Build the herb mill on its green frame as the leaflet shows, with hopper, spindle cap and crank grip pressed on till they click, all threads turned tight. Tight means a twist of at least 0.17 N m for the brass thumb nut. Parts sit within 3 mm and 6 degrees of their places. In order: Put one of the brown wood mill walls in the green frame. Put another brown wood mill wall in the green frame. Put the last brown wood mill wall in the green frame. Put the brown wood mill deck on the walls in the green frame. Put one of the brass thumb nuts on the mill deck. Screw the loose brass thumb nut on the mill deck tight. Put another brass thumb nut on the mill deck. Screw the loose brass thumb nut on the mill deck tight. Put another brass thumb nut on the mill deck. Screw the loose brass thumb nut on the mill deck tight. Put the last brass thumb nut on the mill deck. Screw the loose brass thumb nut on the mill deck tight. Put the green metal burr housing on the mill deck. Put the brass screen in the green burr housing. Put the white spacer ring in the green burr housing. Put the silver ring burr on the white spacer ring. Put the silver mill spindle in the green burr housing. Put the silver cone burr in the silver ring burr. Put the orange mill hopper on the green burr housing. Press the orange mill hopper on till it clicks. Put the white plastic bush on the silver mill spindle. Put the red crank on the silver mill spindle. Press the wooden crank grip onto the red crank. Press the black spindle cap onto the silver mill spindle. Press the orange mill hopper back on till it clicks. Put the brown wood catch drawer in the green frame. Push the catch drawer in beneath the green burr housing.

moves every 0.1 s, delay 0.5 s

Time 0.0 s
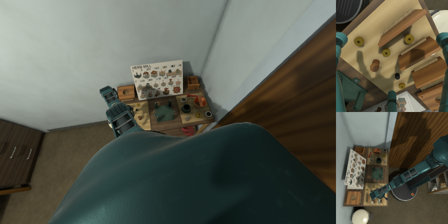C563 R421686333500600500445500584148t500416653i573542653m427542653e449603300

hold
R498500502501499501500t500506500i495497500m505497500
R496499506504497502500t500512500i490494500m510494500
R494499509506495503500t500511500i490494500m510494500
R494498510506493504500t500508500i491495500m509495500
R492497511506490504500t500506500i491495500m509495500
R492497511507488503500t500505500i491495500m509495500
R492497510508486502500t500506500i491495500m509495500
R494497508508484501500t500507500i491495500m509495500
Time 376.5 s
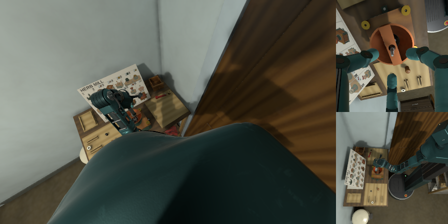C563 R443640325501600500484500401049t500468653i529517652m472516653e468631274

R472509486500482501500t500505499i495497498m506497498
R463518480500483501500t500496502i505503503m494504503
R458524477500485500500
R456527476500487500500
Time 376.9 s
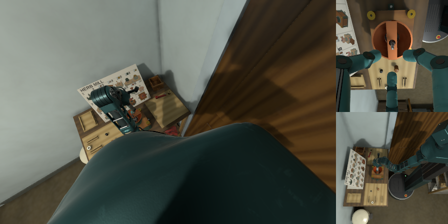C563 R440636324501600500512500401035t500473651i523513651m478513651e467630275

R456529476500488501500
R456529476500489501500
R456528477500488501500
R456528477500488501500
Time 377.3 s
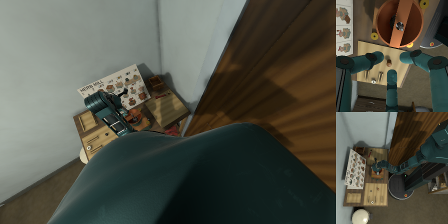C563 R427642317501600500536500407035t500474652i522513652m478513652e465632269

R455528477500488501500
R455528476500488501500
R455528477500488501500
R456528477500488501500
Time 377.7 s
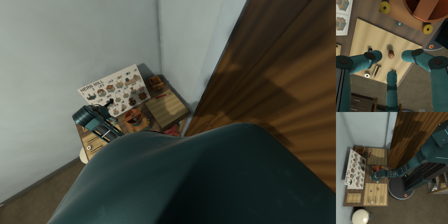C563 R409653307501600500551499414038t500473652i523514652m476514652e463633263

R456528477500488501500
R456528476500488501500
R455527477500488502500
R457527478500489502500
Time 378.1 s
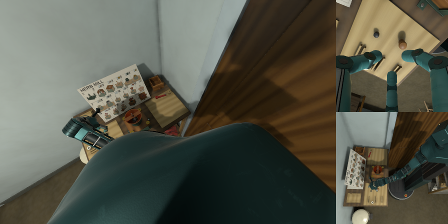C563 R391665297502600500566499424038t500473652i524514652m476514653e457631259

R463526481500491501500
R472525486500493501500
R483521493500495501500
R493517497
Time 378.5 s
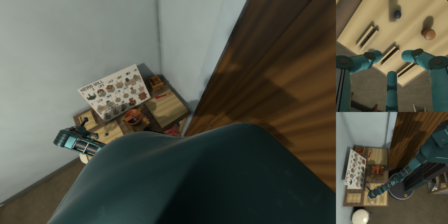C563 R373677288502600500578499437038t500473652i524514652m476514653e448627257

R498509500
hold
hold
hold
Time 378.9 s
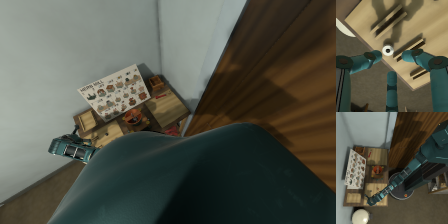C563 R362686282502600500584499445038t500473652i524514652m476514653e440621257

R500507501t500502500i498499500m502499500
R500514501500500501500t500503499i496498498m505497498
R500516501t500510496i486492494m514492494
R500513500t500501500i498499500m502499500
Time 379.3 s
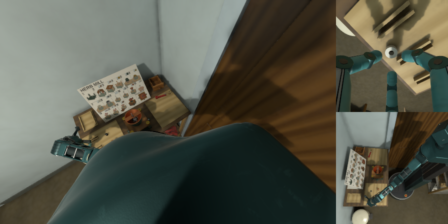C563 R360689281501600500584499446038t500473652i524514652m476514653e438620257

R500510500t500506498i492495497m508495497
R500510500t500496502i506504503m494504503
R500509500
R500508500t500496502
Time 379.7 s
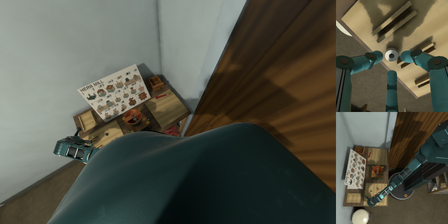C563 R360693281500600500584500446032t500475651i521512651m479512651e437619257

R501505500
R500502500
hold
hold
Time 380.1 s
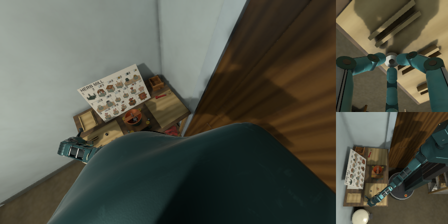C563 R360697281500600500584500446024t500478651i517510651m483510651e436618257

Rt500502500i498499500m502499500
Rt500504500i496498500m504498500
Rt500504500
Rt500504500i496498500m504498500
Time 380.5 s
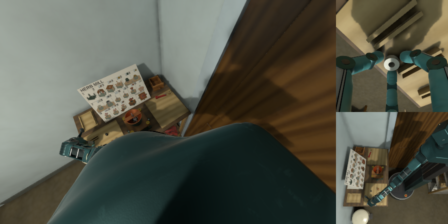C563 R360699281500600500584500446032t500475652i521512652m479512652e435616258

Rt500504500i496498500m504498500
Rt500501499i498499499m502499499
Rt500505497i493496496m508496496
Rt500510496i487493493m513493493
Rt500511495i487492492m514492492
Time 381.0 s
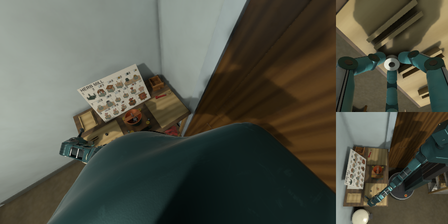C563 R360699281500600500584500446023t500480652i517510652m483510653e435616258

Ri487493493
hold
Ri488493494
hold
R500498500
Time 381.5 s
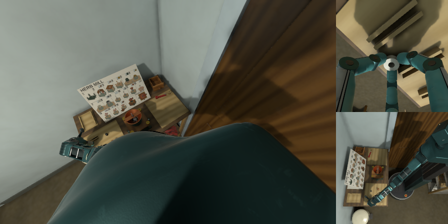C563 R360699281500600500584500446020t500482652i516509651m484509652e435616258

R502489501500501500500
R506479504500502500500
R518472510500505500500
R530470516500508500500
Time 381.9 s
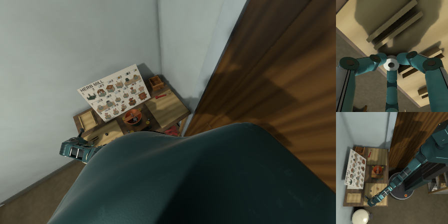C563 R360699281500600500584500446020t500482652i515509651m484509651e435616258

R540471521500510500500
R544471523499512499500
R545472524499512499500
R544471524500512499500
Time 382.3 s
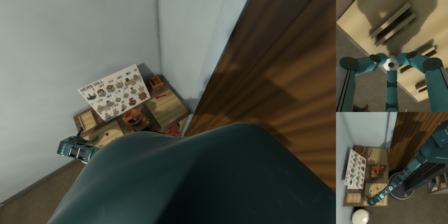C563 R362693283500600500583500444020t500482652i515509651m484509651e438619257

R544472524500512499500
R545471524500513499500
R545471524500513499500
R545471525500512499500
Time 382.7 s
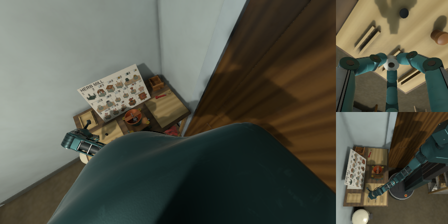C563 R377681291499600499574500433020t500482652i515509651m484509651e452629257

R544471525500512498500
R544472524500512498500
R544471524500513499500
R545471525500513499500
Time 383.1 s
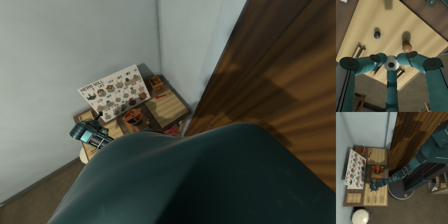C563 R396669300499600500561501421020t500482652i515509651m484509651e462634259

R544471525500512499500
R543472524500512499500
R539474522500511499500
R535478519500510499500
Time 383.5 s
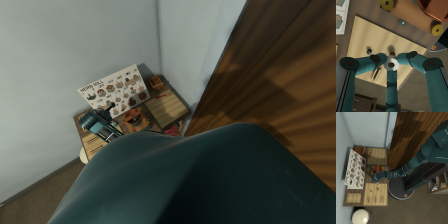C563 R416656311499600500545500411020t500482652i515509651m484509651e468635262

R527487516500508499500i488492494m512492494
R521496512500506499500
R513504507
R505508503i488492493m512492493
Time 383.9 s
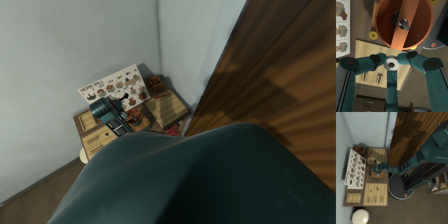C563 R431646319499600500532500405020t500482652i515509651m484509651e470634267

hold
R500503500
R500500500i489492494m512492493
hold
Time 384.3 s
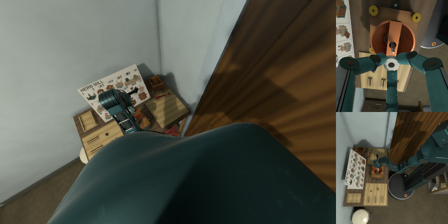C563 R442642325500600500522500402020t500482651i515509651m484509652e472633272

R500500500i489492494m512492493
R500504500501500500500i489492494m512492493
R501508499i489492494m512492493
R501512499501500500500i489492494m512492493
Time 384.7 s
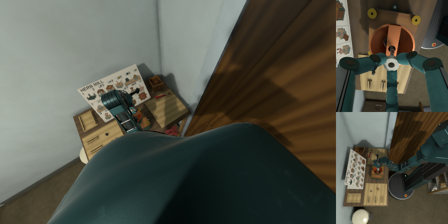C563 R443644325500600500522500402020t500482651i515509651m484509651e473634271

R500514499i489492494m512492493
R500515500i489492494m512491493
R500515500i489492494m512491493
R500514500i489492494m512491493
R500512500i489492494m512491493
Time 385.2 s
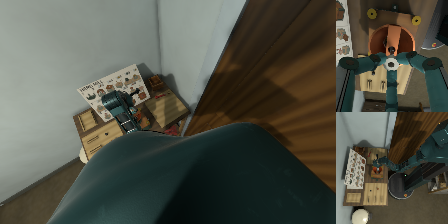C563 R443645325500600501522501402020t500482651i515509651m484509651e474634270

R500510500i489492494m512491493
R500507500i489492494m512491493
R500505500i489492494m512491493
R500505500i489492494m512491493
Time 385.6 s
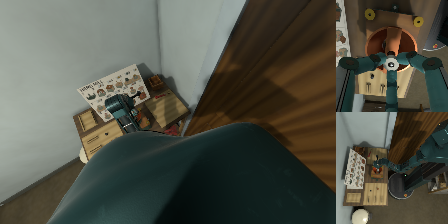C563 R443651325500600501522501402020t500482651i515509651m484509651e476636266

Ri489492494m512491493
Ri489492494m512491493
Ri489492494m511491494
Ri489492494m511491494
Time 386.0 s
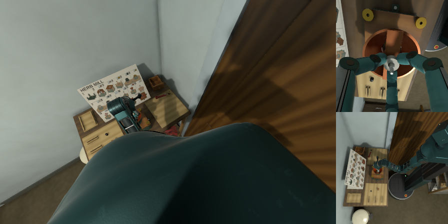C563 R443656325500600501522501402020t500482651i515509651m484509651e478637264

Rt500508496i491493495m509493495
Rt500503498i497497498m504497498
Rt500499500i501500500m499500500
Rt500499500
Rt500499500i502501500m498501500
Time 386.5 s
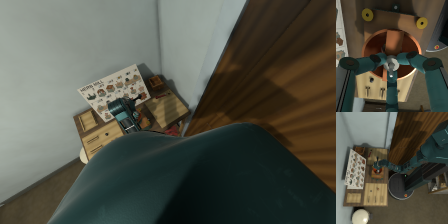C563 R443656325500600501522501402020t500482651i515509651m484509651e478637264

Rt500498500i502501500m498501500
Rt500498500i503501500m497501500
hold
Ri503502501m497502501
hold
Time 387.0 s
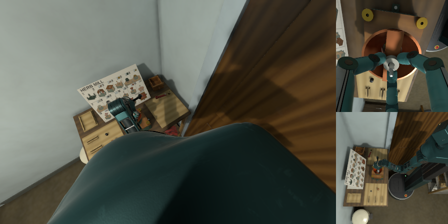C563 R443656325500600501522501402022t500480652i516509651m484509651e478637264

R500500500
Ri500500501
Ri499500500
Rm497502502
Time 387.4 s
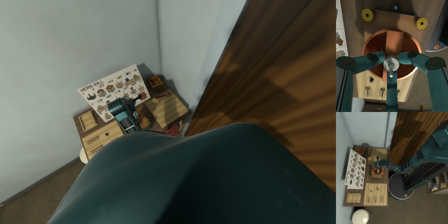C563 R443656325500600501522501402026t500477652i518510651m482510651e478637263

hold
R500499500t500498500i501501500m495503502
R500491500t500496500i504502500m492504502
R500481500m492505502
R502470505500501500500t500497500m497502500
R505466512500502500500t500498501i502501501m501500500
R512481525500504500500
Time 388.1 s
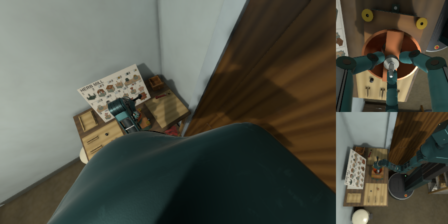C563 R443656325500600501522501402028t500477652i519511652m481511651e478637264

R518503537500506500500
R521517544499507500500
R522519546500507500500
R522519546500507500500
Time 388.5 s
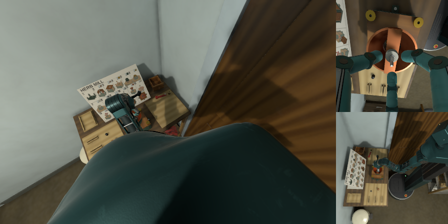C563 R444648326500600501521501402039t500473652i523513652m474515653e476636267

R522520546500507500500
R521520546501507500500
R521520546501508500500
R521520545501508500500
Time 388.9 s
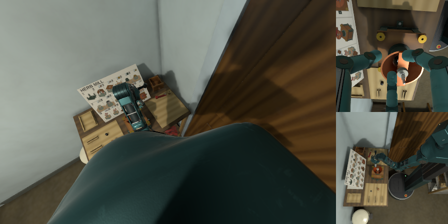C563 R451648341500600500513500401039t500472653i524514653m476514653e476632276

R522520545501507500500
R521520545501507500500
R520519544501507500500
R517520537501506500500
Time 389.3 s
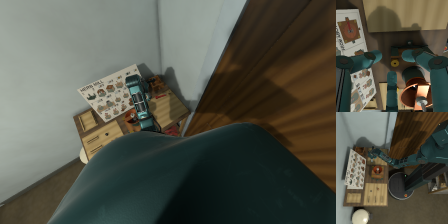C563 R461658362500600499501499400039t500472653i524514653m476514653e479627288

R513520528502504500500
R507519516502502500500
R503516507
R500509501
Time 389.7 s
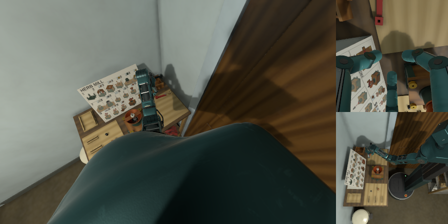C563 R468665378500600499492499400039t500472653i524514653m476514653e480622296

R499504500
hold
hold
hold
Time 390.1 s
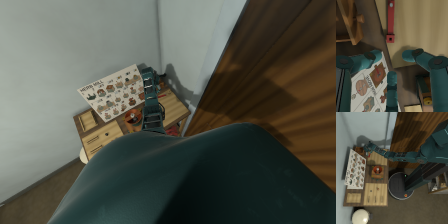C563 R473672388500600499487499401039t500472653i524514653m476514653e482613305

hold
R500502499
R500508499e500509500
R500517500e500517501
R500524500e500522501
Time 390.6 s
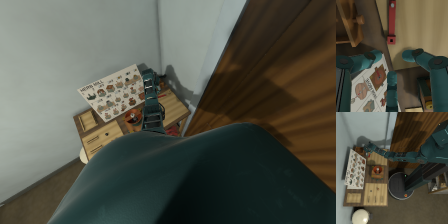C563 R473674388500600500487500401039t500472653i524514653m476514653e482613306

R500526501e500521501
R500524500e500521501
R500520500500501500500e500521501
R500514500e500522500
hold
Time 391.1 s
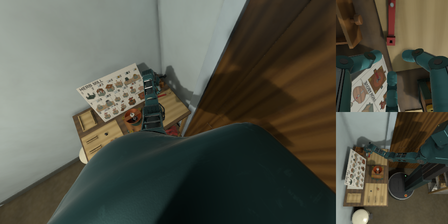C563 R473675388500600500487500401039t500472653i524514653m476514653e482614306

hold
hold
hold
hold
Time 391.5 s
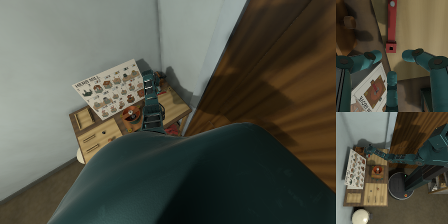C563 R473675388500600500487500401039t500472653i524514653m476514653e482614306

R500508501
R501515501500501500500
R501519501
R501518501500501500500
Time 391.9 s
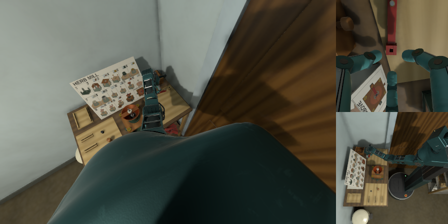C563 R473674388500600500487500401039t500472653i524514653m476514653e482613306

R500516501
R500512500
R500507500
hold
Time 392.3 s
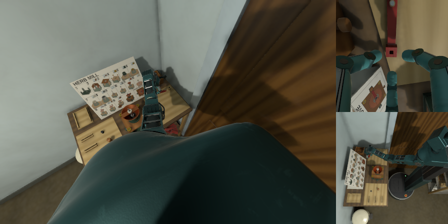C563 R473677388500600500486500401039t500472653i524514653m476514653e482613306

hold
hold
Rt500506500i494497500m506497500
Rt500512500i490494500m510494500
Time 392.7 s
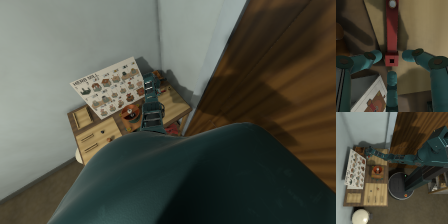C563 R473684389500600500485499401039t500472653i524514653m476514653e482611308

Rt500507497i491495496m509495496
Rt500502499i498499499m502499499
Rt500503499i497498499m502499499
Rt500514495i485491493m514492494
Rt500523489i473484483m526485484
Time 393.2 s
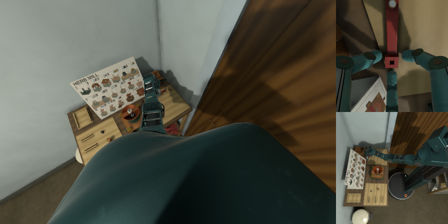C563 R473684389500600500485500401037t500474653i523513653m477513653e482611308

Rt500526485i468481476m527484479
Rt500523487i470483479m522487484
Rt500517491i477486486m515492490
Rt500517492i478487487m514492491
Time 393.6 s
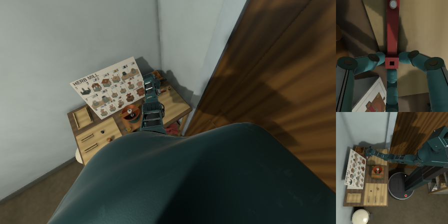C563 R473684389500600500485500401022t500480652i518510652m485509651e482611308

Ri478486487
hold
R500498500
R500492500i479486487e500493500
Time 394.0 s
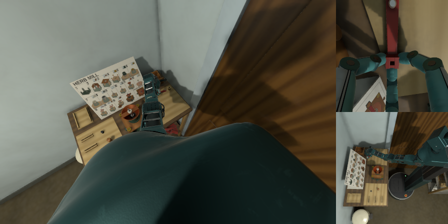C563 R473684389500600500485500401017t500482652i517510652m489506650e482611308

R500485500t500517492i479486487m514492492e500484500
R500477500i479486487e500478500
R500472499i479486487m513493492e500479498
R500472499t500516492i480486488e500479498
R500475500i480486488e500478500
R500479500i480486488e499478501
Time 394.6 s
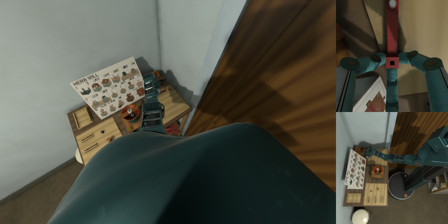C563 R473683389500600500485500401017t500482652i517510652m489506650e482610308

R500479501i480486488e499478501
R500479500i481486488e499479500
R500478500i481486488m512493493e499478500
R500482499i481486488e499476501
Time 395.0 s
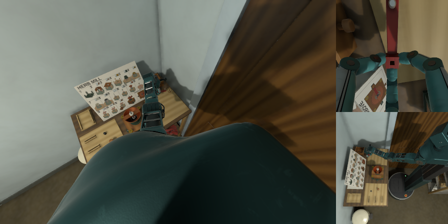C563 R473682389500600500485500401017t500482652i517510652m489506650e482611307

R500490500i481485488e499481502
Ri481485488
Rt501516492i481485488
Rt501516492i481485488
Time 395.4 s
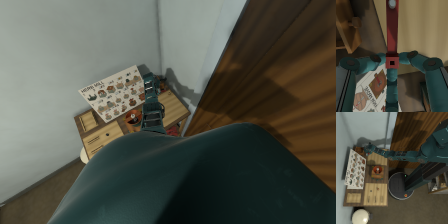C563 R473682389500600500485500401017t500482652i517510652m489506650e482610307

Rt501516492i481485488
Rt501516492i481485488
R498492497t501516492i482485488
R496482494500500499500t501516492i482485488
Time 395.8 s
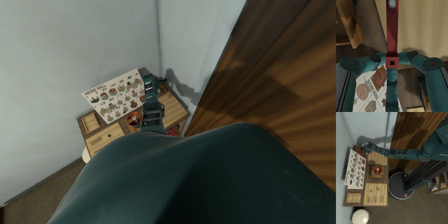C563 R473684389500600500485500401017t500482652i517510652m489506650e482610308

R491476483t501516492i482484488
R484476468501499499500t501517492i480483487m513493492
R479479456t501520489i477481483m517490489
R476479451500498498500t501522488i474480481m519489487
